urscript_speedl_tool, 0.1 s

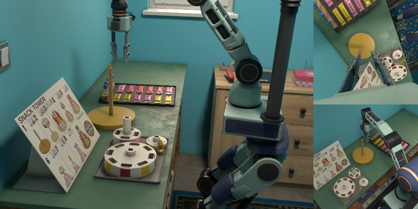R -154 445 1609, 0 100 0, 93 0 -36, 40. Base. Camera 1518, 1 39 92, 100 -2 0

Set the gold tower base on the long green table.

speedl(in_tool([-0.086, -0.142, -0.015, 0.00, 0.08, -0.48]), a=5)
rq_move(180)
set_base([0.000, 0.000, 0.00])
